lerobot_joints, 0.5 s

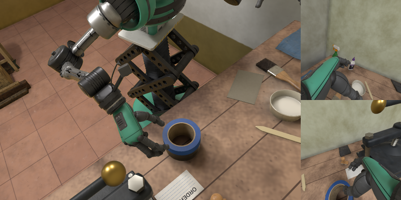R joints -43 40 70 126 74 -63 59, 360 -510 172, 50 48 -72, 58 -80 -13, 54, tips 15 12 124, 24 81 126, 7 82 125, -10 40 66, -22 39 60. L joints 47 24 -31 135 24 -84 88, 486 -3 301, 32 -75 -58, -95 -29 -15, 96, tips 15 12 123, 21 -106 124, 4 -106 125, -13 -107 122, -28 -104 102. Torso joints 224. Camera 583 -739 692, -46 46 -76, 82 55 -16
{"right_j1.pos": -42.7, "right_j2.pos": 39.9, "right_j3.pos": 70.0, "right_j4.pos": 126.3, "right_j5.pos": 73.7, "right_j6.pos": -63.2, "right_j7.pos": 59.2, "right_grip.pos": 57, "right_thumb_x.pos": 14.9, "right_thumb_y.pos": 12.2, "right_thumb_z.pos": 124.3, "right_index_x.pos": 24.2, "right_index_y.pos": 81.4, "right_index_z.pos": 125.7, "right_middle_x.pos": 6.5, "right_middle_y.pos": 81.9, "right_middle_z.pos": 125.0, "right_ring_x.pos": -9.8, "right_ring_y.pos": 40.0, "right_ring_z.pos": 66.0, "right_little_x.pos": -21.6, "right_little_y.pos": 38.6, "right_little_z.pos": 59.7, "left_j1.pos": 46.9, "left_j2.pos": 23.9, "left_j3.pos": -30.9, "left_j4.pos": 135.2, "left_j5.pos": 23.8, "left_j6.pos": -83.7, "left_j7.pos": 88.2, "left_grip.pos": 100, "left_thumb_x.pos": 15.0, "left_thumb_y.pos": 11.9, "left_thumb_z.pos": 123.1, "left_index_x.pos": 21.1, "left_index_y.pos": -105.6, "left_index_z.pos": 124.2, "left_middle_x.pos": 4.0, "left_middle_y.pos": -106.2, "left_middle_z.pos": 125.3, "left_ring_x.pos": -12.6, "left_ring_y.pos": -106.9, "left_ring_z.pos": 121.5, "left_little_x.pos": -28.1, "left_little_y.pos": -104.4, "left_little_z.pos": 102.2, "t1.pos": 224.2}

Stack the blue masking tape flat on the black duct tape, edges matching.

{"done": true}
